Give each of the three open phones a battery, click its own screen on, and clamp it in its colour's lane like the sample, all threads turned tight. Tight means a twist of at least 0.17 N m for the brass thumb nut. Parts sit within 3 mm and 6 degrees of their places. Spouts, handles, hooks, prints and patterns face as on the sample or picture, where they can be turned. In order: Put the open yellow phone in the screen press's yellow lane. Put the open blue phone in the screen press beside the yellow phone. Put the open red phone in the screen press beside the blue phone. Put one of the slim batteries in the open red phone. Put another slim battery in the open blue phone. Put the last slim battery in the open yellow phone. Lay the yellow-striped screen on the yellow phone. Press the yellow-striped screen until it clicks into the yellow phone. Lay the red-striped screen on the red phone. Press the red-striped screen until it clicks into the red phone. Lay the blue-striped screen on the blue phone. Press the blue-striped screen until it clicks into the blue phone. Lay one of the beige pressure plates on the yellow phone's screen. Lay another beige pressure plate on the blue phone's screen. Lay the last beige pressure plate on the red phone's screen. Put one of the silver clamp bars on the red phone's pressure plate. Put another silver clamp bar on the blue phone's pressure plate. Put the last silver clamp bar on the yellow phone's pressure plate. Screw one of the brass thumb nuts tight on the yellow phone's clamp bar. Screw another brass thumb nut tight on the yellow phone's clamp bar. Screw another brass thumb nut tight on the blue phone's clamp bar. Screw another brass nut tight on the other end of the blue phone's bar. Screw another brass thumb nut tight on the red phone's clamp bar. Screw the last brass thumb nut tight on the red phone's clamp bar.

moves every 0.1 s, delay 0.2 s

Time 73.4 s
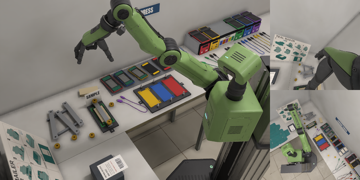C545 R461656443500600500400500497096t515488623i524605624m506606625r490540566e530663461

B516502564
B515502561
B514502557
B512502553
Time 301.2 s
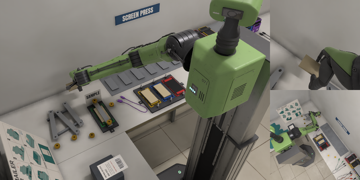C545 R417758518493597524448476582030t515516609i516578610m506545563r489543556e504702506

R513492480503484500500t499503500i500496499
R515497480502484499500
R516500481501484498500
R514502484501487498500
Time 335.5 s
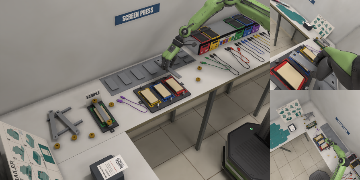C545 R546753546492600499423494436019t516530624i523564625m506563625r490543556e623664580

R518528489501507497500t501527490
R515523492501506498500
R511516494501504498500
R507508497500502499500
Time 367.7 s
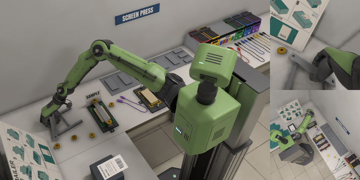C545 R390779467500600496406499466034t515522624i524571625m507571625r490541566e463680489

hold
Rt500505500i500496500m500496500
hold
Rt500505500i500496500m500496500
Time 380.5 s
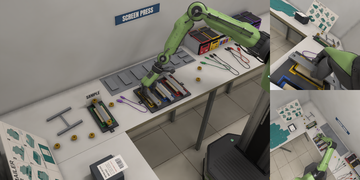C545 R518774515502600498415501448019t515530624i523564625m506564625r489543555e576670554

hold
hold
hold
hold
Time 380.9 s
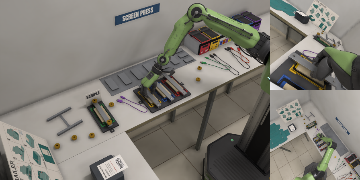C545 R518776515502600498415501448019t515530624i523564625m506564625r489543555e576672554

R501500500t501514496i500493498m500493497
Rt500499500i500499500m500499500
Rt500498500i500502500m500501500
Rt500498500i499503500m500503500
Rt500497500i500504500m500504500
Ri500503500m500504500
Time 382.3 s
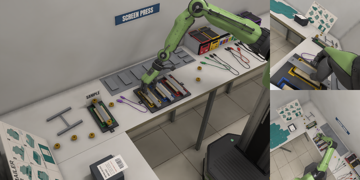C545 R518768515502600498415501447029t515524625i523568625m506569625r489542560e577665554

R501476500r500499504e501478501
R501477500e500479500
R501477501e500479500
R501477501e500479500
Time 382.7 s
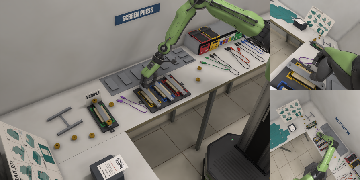C545 R518757515502600497415500447029t515524625i524569625m506569625r490541565e577655555

R501476500e500478501
R501475500e501478501
R501476500e500478500
R501480500e499479498
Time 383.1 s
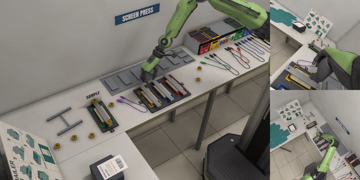C545 R518747515502600497415500447029t515524625i524569625m506569625r490540566e577645555

R501486500e498482496
R501494500e499492498
hold
hold
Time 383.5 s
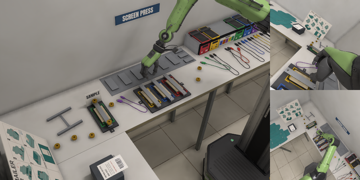C545 R518739515502600498415501448029t515524625i524569625m506569625r490540566e577636554

hold
hold
R504503507498503502500t500498500i500502500m500503500
R507507517496506504500t500496500i500504500m500505500
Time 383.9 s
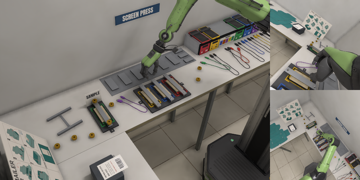C545 R518740515502600498415501448029t515524625i524569625m506569625r490540566e577635554

R511511526495509507500
R514515530494512509500
R514516529495514509500
R513515526496515508500
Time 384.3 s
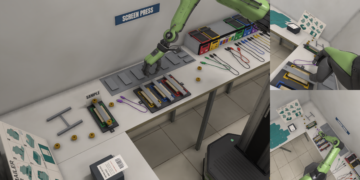C545 R521743522496600493411493455036t514521625i524572625m506573625r490540566e582641566

R511515523496516508500
R508516520496516507500
R505516517497516506500
R503516514498516505500
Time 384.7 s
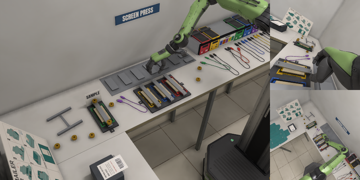C545 R526749533481597489405478477038t514521625i524573625m506573625r490540566e599661585

R501514509499514504500
R499510504500510502500
R499505502500505501500
R500502501
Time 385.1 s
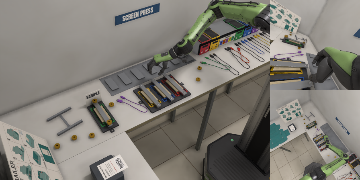C545 R527756540471595491404471501038t514521625i524573625m506573625r490540566e613683589

hold
hold
R500499499
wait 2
R500499499
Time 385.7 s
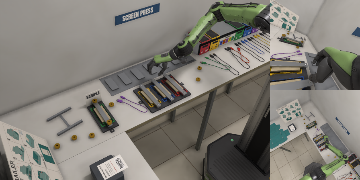C545 R527758540470595492405470505038t514521625i524573625m506573625r490540566e615688588

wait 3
B502500500
B508500500
B517500500
B525500500
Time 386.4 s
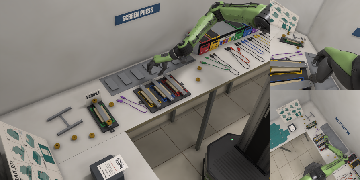C545 R527757540470595492405470505038t514521625i524573625m506573625r490540566e615688588

B533500500
B541500500
B548500500
B554500500
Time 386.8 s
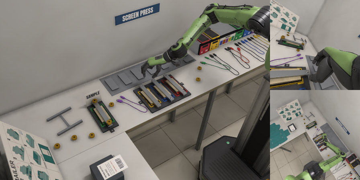C545 R516757534470595492405470505038t514521625i524573625m506573625r490540566e606688582

B559500501
B563500501
B566500500
B568500500
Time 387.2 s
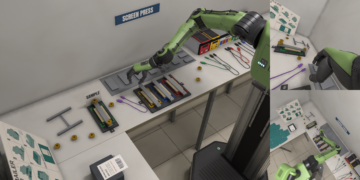C545 R495757521470595492405470505038t514521625i524573625m506573625r490540566e586688570

B570500500
B569500500
B567500500
B565500501
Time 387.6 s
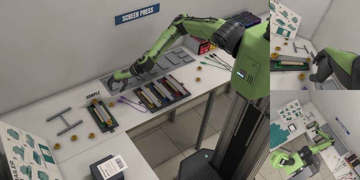C545 R472757507470595492405470505038t514521625i524573625m506573625r490540566e561688555

B562500501
B558500500
B552500500
B545500500
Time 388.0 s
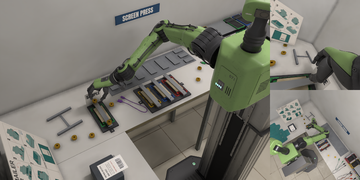C545 R445757490470595492405470505038t514521625i524573625m506573625r490540566e536688539

B538500500
B531500500
B522500500
B514500500
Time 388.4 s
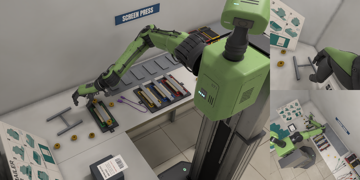C545 R430758481470595492405470505038t514521625i524573625m506573625r490540566e518688529

B505500501
B500500511
B499500527
B500500545
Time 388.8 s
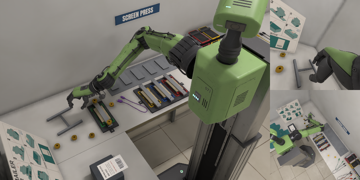C545 R424758477470595492405470504038t514521625i524573625m506573625r490540566e512688525

R498500497 B500500556
R499500497 B500500560
B500500555
B500500542
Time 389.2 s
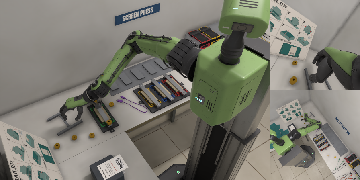C545 R419757458471595489405470493038t514521625i524573625m506573625r490540566e501688516

B500500525
R500500501
R499500502
hold
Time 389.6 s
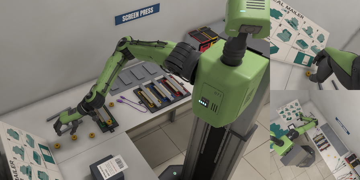C545 R417757435473595485407470480038t514521625i524573625m506573625r490540566e490688504

R500500500
hold
hold
R498503501500504500500
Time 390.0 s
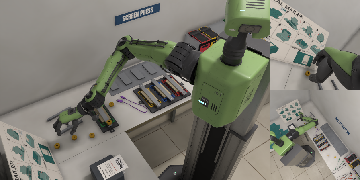C545 R417757436473595485407470481038t514521625i524573625m506573625r490540566e490688504

R497507502499508500500
R494512503500513500500
R491515502501516499500
R489517499501517497500
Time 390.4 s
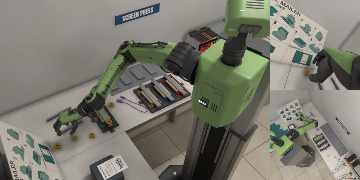C545 R415760437471595487405470489038t514521625i524573625m506573625r490540566e492693503

R487516497501517495500
R486515497501516494500
R486514497501516493500
R486513497501516492500
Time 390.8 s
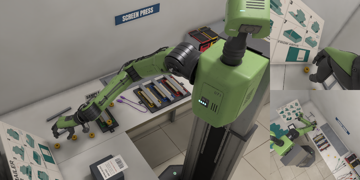C545 R411767436474597495404475513038t514521625i524573625m506573625r490540566e497712492

R485511496501515491500
R485510496501514490500
R487508496501513490500
R491506498500511492500
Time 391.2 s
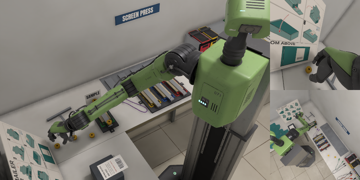C545 R406773435485599500407486533038t514521625i524573625m506573625r490540566e494721475

R494503499500508494500
R497501500500504497500
hold
hold
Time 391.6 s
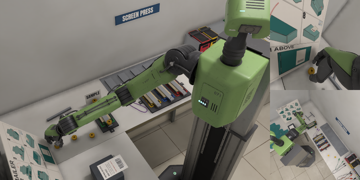C545 R401776433499600502413498548038t514521625i524573625m506573625r490540566e488722461

hold
R500500500
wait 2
R500501500
hold
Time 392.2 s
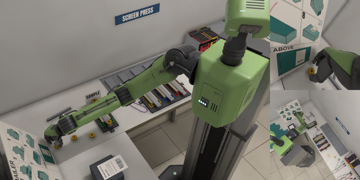C545 R401776434499600502413498549038t514521625i524573625m506573625r490540566e487722461

R500500500
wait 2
R500504501
R500509503500500499500
R500510502
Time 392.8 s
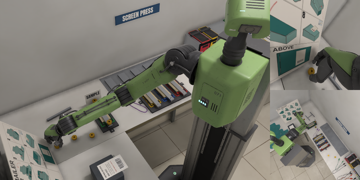C545 R401776434499600502413498549038t514521625i524573625m506573625r490540566e487722461

R500508500499500500500
R500506499499500500500
R501505500
R500503500
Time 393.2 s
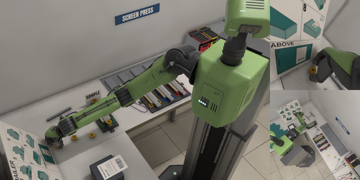C545 R401780435500600501413499549038t514521625i524573625m506573625r490540566e488722460

R500502500
hold
R500501500500500500500
Rt501506500i500496500m500497500
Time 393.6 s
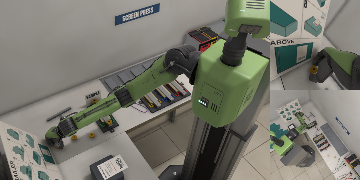C545 R401782435500600500413500548038t514521625i524573625m506573625r490540566e488722459

Rt501507500i500495500m500496500
Rm500496500
Rt500505500i500495500m500496500
Rt500505500i500495500m500496500
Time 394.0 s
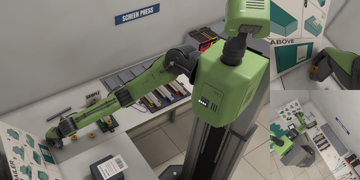C545 R401782435500600500413500548031t515525625i524570625m506571625r490540566e488722459

Rt500505500i500495500m500496500
Rt500500499i500500499m500496501
Rt500499499i500501499m500496500
Rt500503499i500498500m500500499
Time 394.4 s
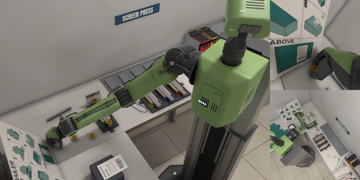C545 R401782435500600500413500548023t515529625i524566626m506567625r490540566e488722459

Rt501509499i500496500m500499499r500500499
Rt501512498i499494499m500499499r500500497
Rt501510498m500497499
Rr500500497
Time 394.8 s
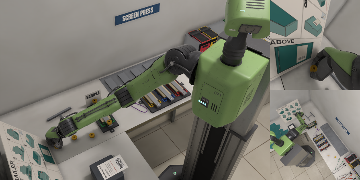C545 R401782435500600500413500548021t515529624i524566626m506565625r490541566e488722459

Ri499494499r500500497
hold
Rr500500497
Rt501509498i499493498m500497499r500501497
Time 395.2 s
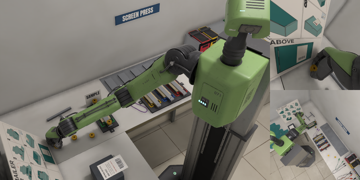C545 R401782435500600500413500548020t515530624i524566626m506565625r490541562e488722459

R500499499
R500495499t501510497r500501497e500495500
R500489500e500489500
R501486500t502511497m500497499r500501498e500486500
